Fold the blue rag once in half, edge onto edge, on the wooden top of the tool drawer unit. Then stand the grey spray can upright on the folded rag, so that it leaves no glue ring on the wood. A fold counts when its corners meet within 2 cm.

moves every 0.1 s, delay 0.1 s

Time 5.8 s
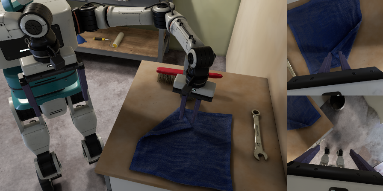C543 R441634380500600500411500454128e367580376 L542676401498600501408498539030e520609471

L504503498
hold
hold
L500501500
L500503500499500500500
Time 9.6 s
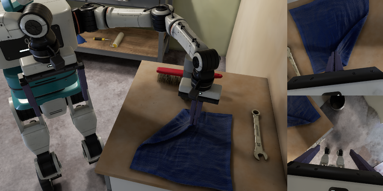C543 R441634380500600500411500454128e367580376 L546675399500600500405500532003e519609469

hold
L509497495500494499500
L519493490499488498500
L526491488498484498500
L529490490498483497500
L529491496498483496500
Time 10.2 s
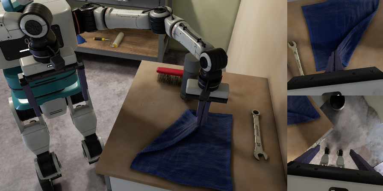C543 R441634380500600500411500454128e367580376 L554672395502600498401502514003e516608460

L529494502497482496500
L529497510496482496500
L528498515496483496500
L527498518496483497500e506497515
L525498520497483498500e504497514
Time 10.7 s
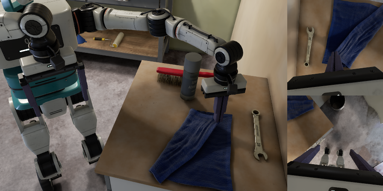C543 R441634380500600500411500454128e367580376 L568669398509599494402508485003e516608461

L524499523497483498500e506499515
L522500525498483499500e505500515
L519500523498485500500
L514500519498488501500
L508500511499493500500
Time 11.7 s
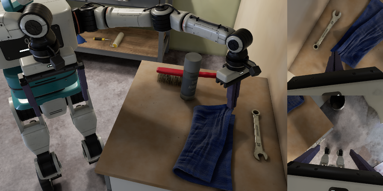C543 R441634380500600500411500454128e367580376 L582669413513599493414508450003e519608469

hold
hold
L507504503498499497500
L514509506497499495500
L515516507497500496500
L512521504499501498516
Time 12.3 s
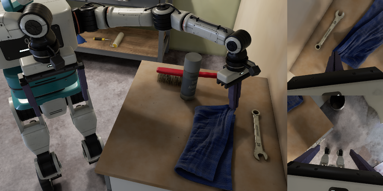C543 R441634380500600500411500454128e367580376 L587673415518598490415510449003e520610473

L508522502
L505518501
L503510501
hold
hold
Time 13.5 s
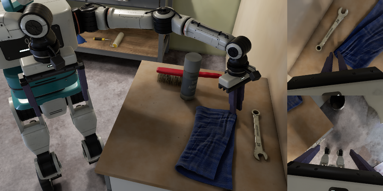C543 R441634380500600500411500454128e367580376 L588674414520597489415511448019e520611473

L481488462495490496500e497490494
L479496457494489495500e497493489
L477500455494488495500e495496485
L477500456493488495500e495498483
L478500456493488496500e491497480
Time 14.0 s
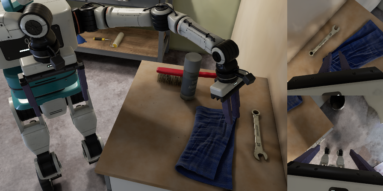C543 R441634380500600500411500454128e367580376 L577669392530594484428512431030e518607466

L478500456493489496500
L478500455493489495500
L478501456493488495500
L478501457493488495500
L478502457493488495500
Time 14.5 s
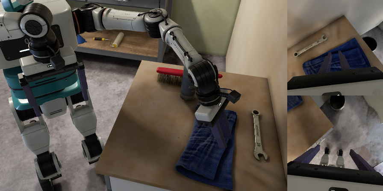C543 R441634380500600500411500454128e367580376 L566669371541589481444508417030e512607454

L479508459493489495500
L481514462493490496500
L486516471494493497500
L491514481496495498500
L496508491498498498500
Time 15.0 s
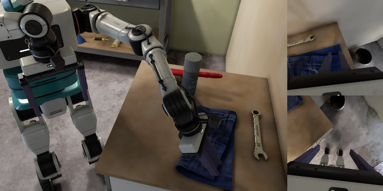C543 R441634379500600500411500454128e367580376 L556675350552583480461501408030e499613435

L498502497499500499500
hold
hold
L501505500
L502510500
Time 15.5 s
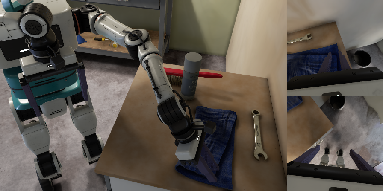C543 R441634380500600500411500454128e367580376 L555677348553582479463500407030e497615433

L501512500
L501510500499501499500
L501505500
L501502501500500500500
hold
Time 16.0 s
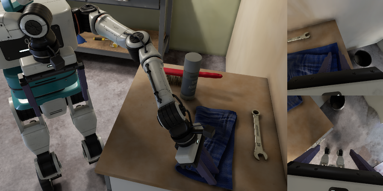C543 R441634380500600500411500454128e367580376 L555681348554581478463500407030e497617434

L499500499500500500471
L500500500
hold
hold
hold
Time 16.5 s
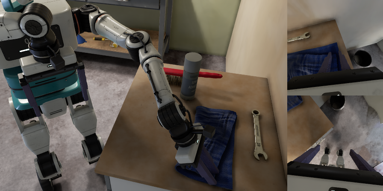C543 R441634380500600500411500454128e367580376 L555681348554581478463500407026e497617434

hold
hold
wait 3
L501492499496499502500e506491507
L502483498491499505500e515485515
L505478497488499507500
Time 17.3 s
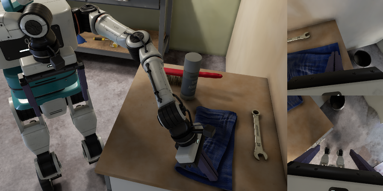C543 R441634379500600500411500454128e367580376 L556679347553581475464495407003e500614437

L507477495487499508500
L510480493487499508500
L513483491486499508500
L514491491488499507500
L513497491491500505500
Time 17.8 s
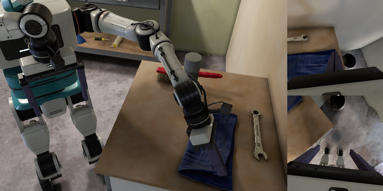C543 R441634380500600500411500454128e367580376 L561668344541580456468468411003e506613444

L508500494495500503500
L503500498
hold
hold
hold
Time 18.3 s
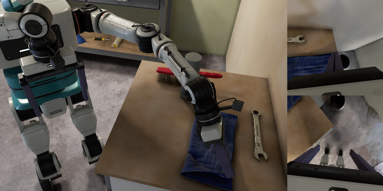C543 R441634380500600500411500454128e367580376 L564668342538579452470461413003e506614443

L500500500499500500500
L501501499
L504506498497500498500
L506513497496500496500
L507517498496500497500
L506518498497500498516
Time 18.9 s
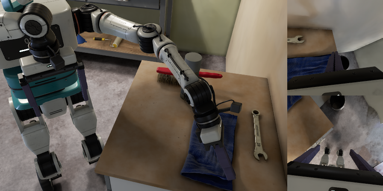C543 R441634380500600500411500454128e367580376 L565672341541575448468459415003e508617445

L505516498
L503513499
L501507499499500500500
hold
hold
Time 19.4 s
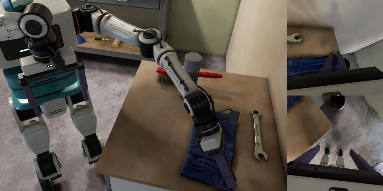C543 R441634380500600500411500454128e367580376 L567678341542573447468457416019e507621445

hold
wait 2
L500491502502500500500
L498481504503501500500
L495473507505503501500
L494469511507504502500e500478501
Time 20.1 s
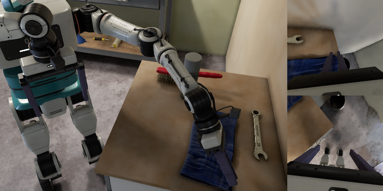C543 R441634380500600500411500454128e367580376 L567673342541575448467460415019e508617445

L492468515509505503500
L490471517510505503500
L491478516509505503500
L494485511507504502500
L497493506
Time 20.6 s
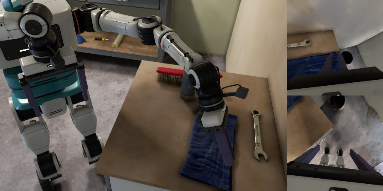C543 R441634380500600500411500454128e367580376 L563659349534584457461471413019e507608446

hold
hold
hold
hold
hold
L497496507501500500500
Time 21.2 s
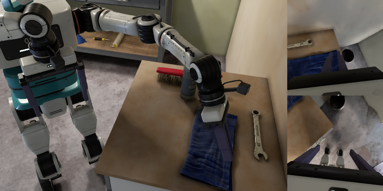C543 R441634380500600500411500454128e367580376 L562657351533585459460473412019e507607445

L492491517502501499500
L487485529503502498500
L482482538503502498500e520483545
L480480542503503498500e517483545
L479480544504503499500e512486543
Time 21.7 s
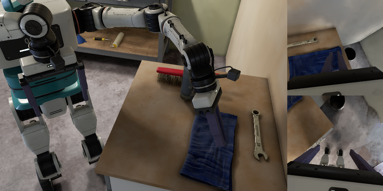C543 R441634380500600500411500454128e367580376 L555650364535586461457478413019e516600466

L479479544505503499500
L479479544505503498500
L479478543504503498500
L479479544505502498500
L479479544505502498500
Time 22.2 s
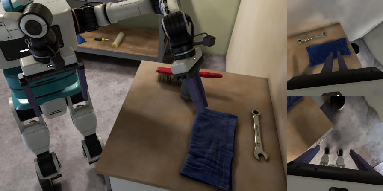C543 R441634380500600500411500454128e367580376 L545640385536586465452485414019e519597483

L480479543505503499500e500497530
L481479544505503499500e499498529
L481481546505502498540e499501527
L485485548504501498540e499507528
L491488550504499499540e498509529
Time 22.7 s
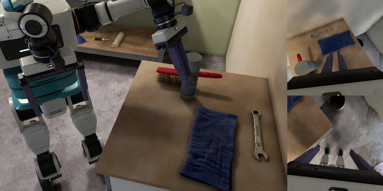C543 R441634380500600500411500454128e367580376 L533628412539587470447495415019e519598503

L497494552504497500540
L501498553503494500540
L504502553502493500540
L506503549502494500540
L505502533502496500540
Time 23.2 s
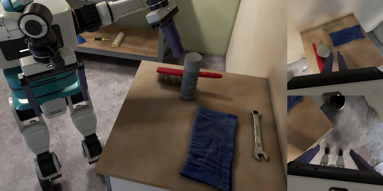C543 R441634380500600500411500454128e367580376 L533626437542587476453498412022e518607516

L503501517502497500540
L502500510501498500540
L501500509501499500500e497502505
L501500508501499500500e497500506
L501500505e498499504
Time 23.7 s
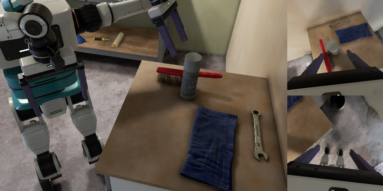C543 R441634380500600500411500454128e367580376 L534627449544588479457500410100e517612522

Le499499501
hold
hold
L505510497
L511521495
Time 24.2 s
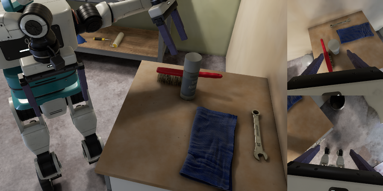C543 R441634380500600500411500454128e367580376 L535627450544588480458500409100e516613523

L517533493
L520540491499500500500
L522542491
L522541492
L520537492
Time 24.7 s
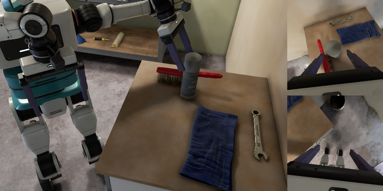C543 R441634380500600500411500454128e367580376 L543645446543588480458500409100e516621525

L516531493
L513525495
L510519495
L505511497
hold
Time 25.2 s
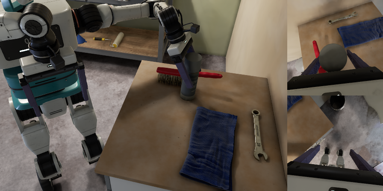C543 R441634380500600500411500454128e367580376 L552661442544588480458500409100e515625527

hold
hold
L500500500500500500460
L500500500500500500460
L500500500500500500460
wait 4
L500500500500500500461
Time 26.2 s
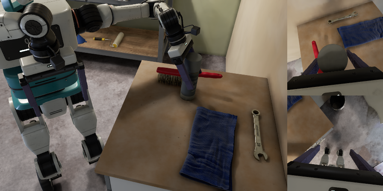C543 R441634380500600500411500454128e367580376 L552662442544588479458500409077e514625527

hold
hold
L500497500
L500486498
L501473495
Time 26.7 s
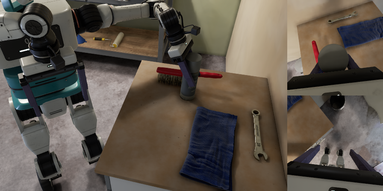C543 R441634380500600500411500454128e367580376 L552661442543588480458500409062e514625527

L503466483500502499500
L504466470500504499500
L507477458500506499500
L509490450499508500500
L510497447499509500500
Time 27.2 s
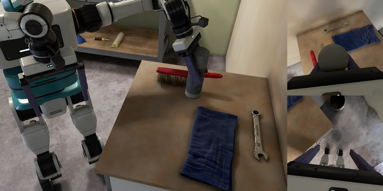C543 R441634380500600500411500454128e367580376 L556648424541588476450500413062e519606513

L509498447499510499500
L509497447499510499500
L509497447499509499500
L510498447500509499500e497485453
L510501448500509499500e495491453
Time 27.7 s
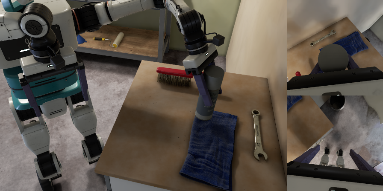C543 R441634380500600500411500454128e367580376 L560648398537588470437500422062e520597494

L508506456499507499500e495498459
L506513466e495502469
L505516478
L504517487500501500500
L503510495
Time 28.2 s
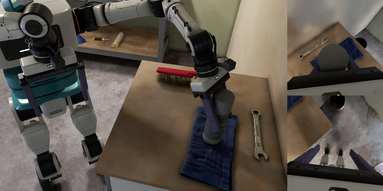C543 R441634379500600500411500454128e367580376 L564655379535587467431500428062e517596474

L501502499
hold
hold
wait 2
L499497501
hold
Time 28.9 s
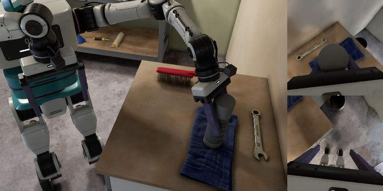C543 R441634380500600500411500454128e367580376 L564657378535587466430500428062e517598472

L499497501
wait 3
L500500500
L500502500
L499502501
L499502501
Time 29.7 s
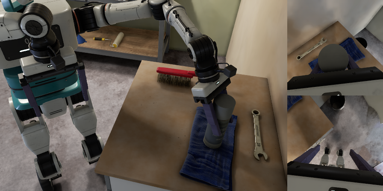C543 R441634379500600500411500454128e367580376 L564658378535587466430500428062e518598472

L499502501
L499503500
L499503500
L499502500
L499503500
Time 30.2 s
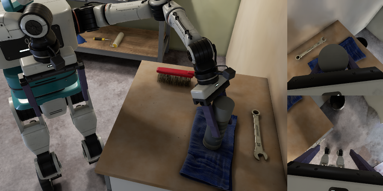C543 R441634380500600500411500454128e367580376 L564660378535587466431500428062e518599472

L500505500
L500499500
L500498500
hold
hold
